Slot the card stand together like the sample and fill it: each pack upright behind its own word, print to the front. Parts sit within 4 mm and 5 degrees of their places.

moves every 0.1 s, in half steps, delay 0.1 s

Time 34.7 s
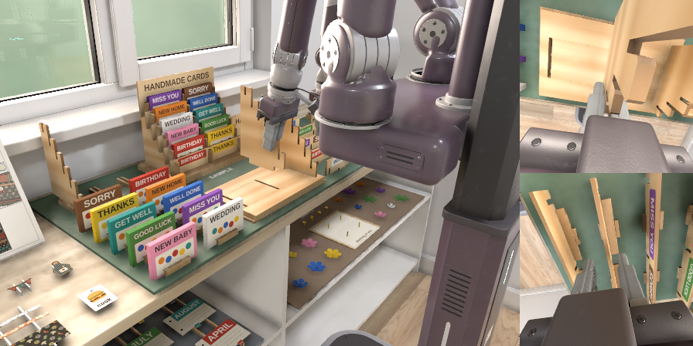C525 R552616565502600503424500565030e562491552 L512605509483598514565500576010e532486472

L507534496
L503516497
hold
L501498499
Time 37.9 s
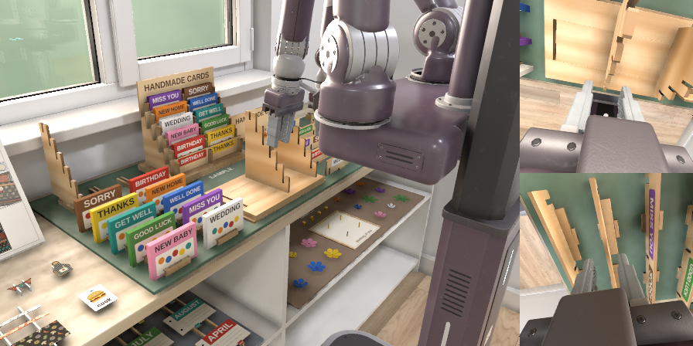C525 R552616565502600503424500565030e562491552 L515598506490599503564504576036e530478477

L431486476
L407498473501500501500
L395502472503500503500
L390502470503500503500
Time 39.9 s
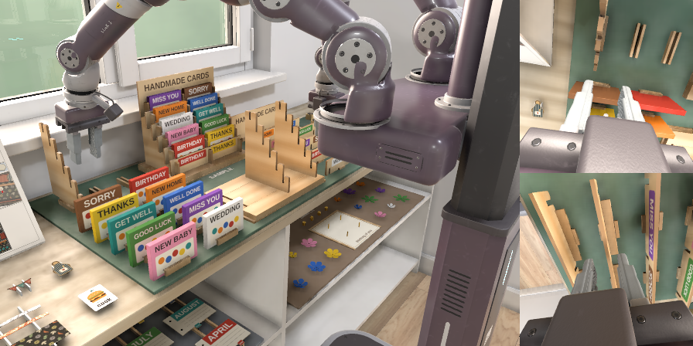C525 R552616565502600503424500565030e562490552 L407599479485598514565499576036e474504456

L461504510
L482500510
hold
hold
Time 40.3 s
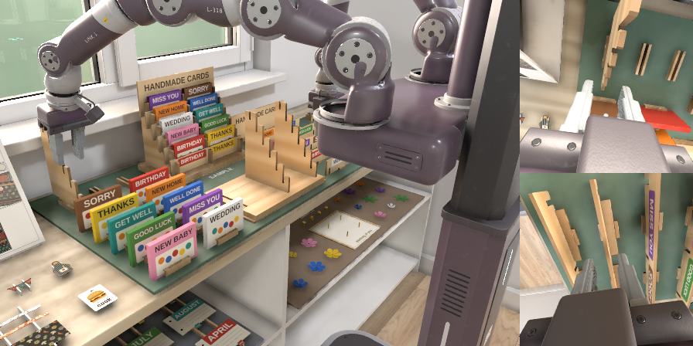C525 R552616565502600503424500565030e562490552 L399600481484598514565500576036e470515457

hold
hold
L503498500
hold
L504498501
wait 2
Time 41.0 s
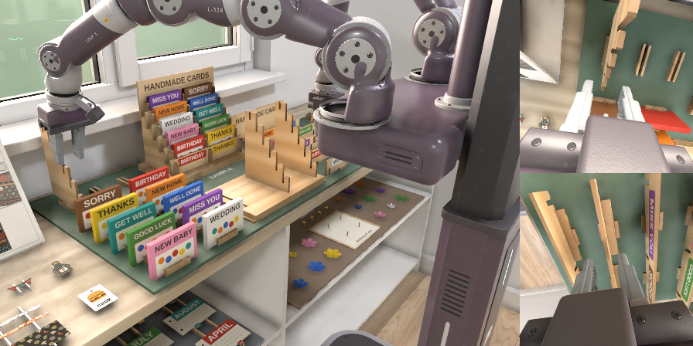C525 R552616565502600503424500565030e562490552 L399600481484598514565500576036e470515457

hold
L500518503
L494540506
L493556507
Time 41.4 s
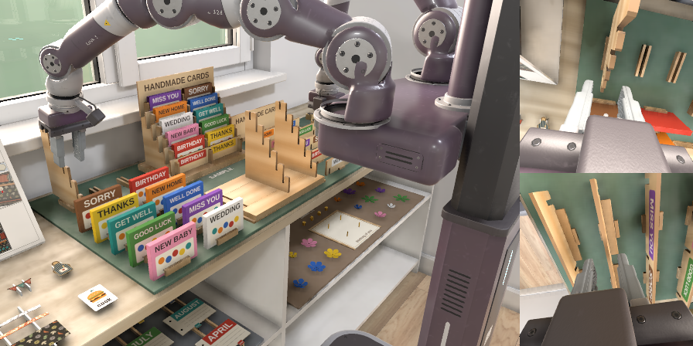C525 R552616565502600503424500565030e562490552 L399603481484598514565500576036e469516457

L492558509
L493554507
L494544506
L496532504
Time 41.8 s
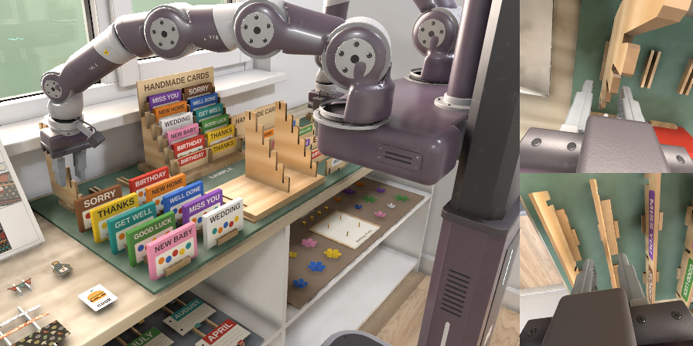C525 R552616565502600503424500565030e562490552 L397615483484598514565500576036e467529458

L500522503
L500510503
hold
hold
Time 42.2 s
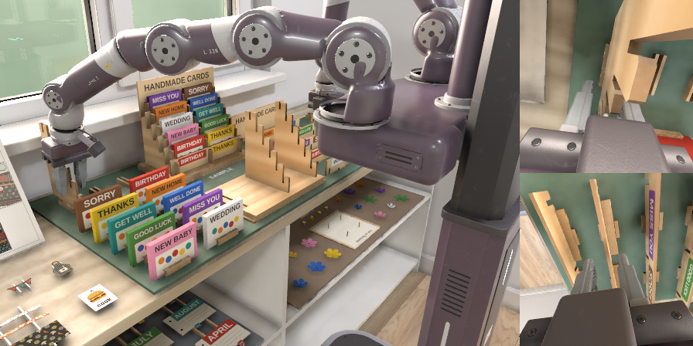C525 R552616565502600503424500565030e562490552 L396619484484598514565500576036e467536459

L504498498500500500464
hold
hold
L503496500
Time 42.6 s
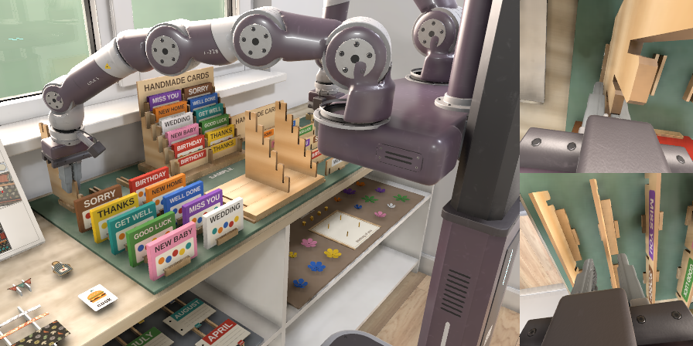C525 R552616565502600503424500565030e562490552 L396619484484598514565500576010e467536459

L503492500
L503476500
L504454498
L508428494
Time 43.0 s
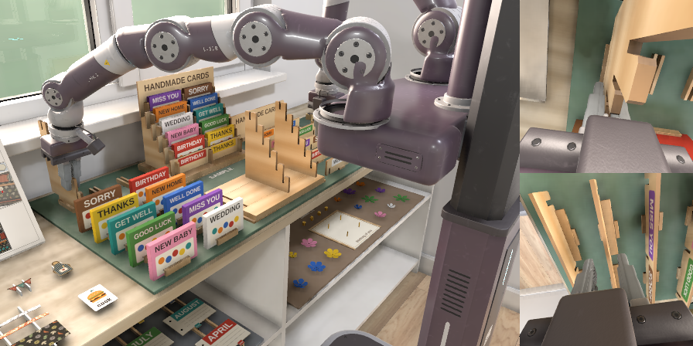C525 R552616565502600503424500565030e562490552 L396617484484598514565500576010e467534459

L514410491
L528408485
L543416480
L570444473
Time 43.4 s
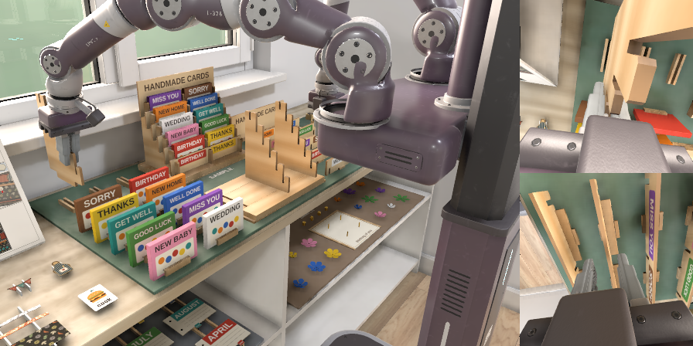C525 R552616565502600503424500565030e562490552 L401598481483598514565500576010e471511457

L593472467
L605490462
L609494463
L611498470500500497500
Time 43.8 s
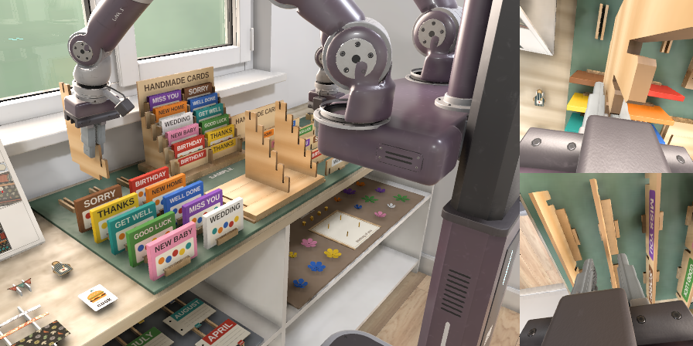C525 R552616565502600503424500565030e562490552 L418594474483598514565500576010e479496454

L614500481501500496500
L616500491
L615498501499500499500
L613498511496500502500
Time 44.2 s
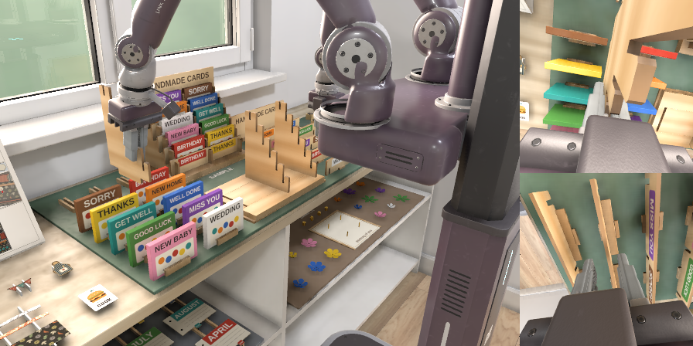C525 R552616565502600503424500565030e562490552 L441594471484598515564499576010e490484452

L615498518496502502500
L612500524496502502500
L611500528496500502500
L608498531
